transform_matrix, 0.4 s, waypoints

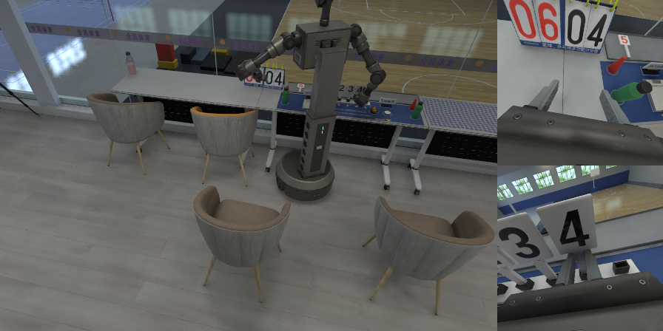R 127 -496 844, 83 -47 -30, -49 -87 0, 19. L 420 312 962, 53 -47 -71, -66 -75 0, 78. Base. Camera -2004 1169 2269, 71 -21 -67, -29 -96 0
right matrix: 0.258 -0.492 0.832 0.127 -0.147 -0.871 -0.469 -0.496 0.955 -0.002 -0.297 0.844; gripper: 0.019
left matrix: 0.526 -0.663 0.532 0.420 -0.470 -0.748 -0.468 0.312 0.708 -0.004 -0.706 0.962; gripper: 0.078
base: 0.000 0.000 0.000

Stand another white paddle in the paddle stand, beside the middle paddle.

right matrix: 0.251 -0.492 0.834 0.126 -0.144 -0.871 -0.470 -0.497 0.957 -0.002 -0.289 0.843; gripper: 0.008
left matrix: 0.527 -0.663 0.532 0.420 -0.471 -0.748 -0.467 0.312 0.708 -0.004 -0.706 0.962
